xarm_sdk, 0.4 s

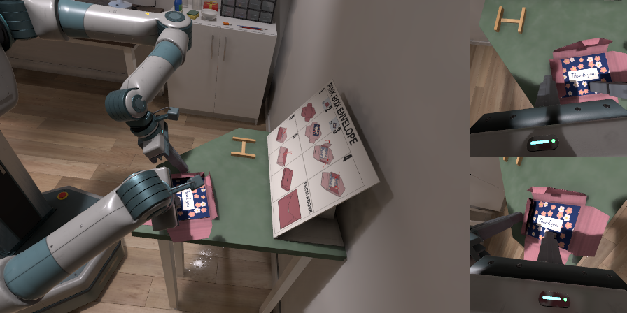R 640 18 22, -8 55 -83, 49 -71 -51, 0. L 612 133 29, 41 23 -88, 47 -88 -1, 0. Base. Camera 839 -350 611, -11 71 -70, 95 27 12
right.set_servo_cartesian([640.0, 18.3, 22.4, -148.5, -12.2, 27.2])
right.set_gripper_position(0)
left.set_servo_cartesian([611.7, 133.5, 29.1, -179.3, -28.3, 27.7])
left.set_gripper_position(0)
base.move(0.0, 0.0, 0.0)

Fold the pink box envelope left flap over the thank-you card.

right.set_servo_cartesian([639.6, 18.8, 16.8, -148.6, -12.0, 27.3])
left.set_servo_cartesian([619.8, 118.8, 29.4, -179.7, -28.3, 27.7])
left.set_gripper_position(1)
base.move(0.0, -0.1, 0.0)
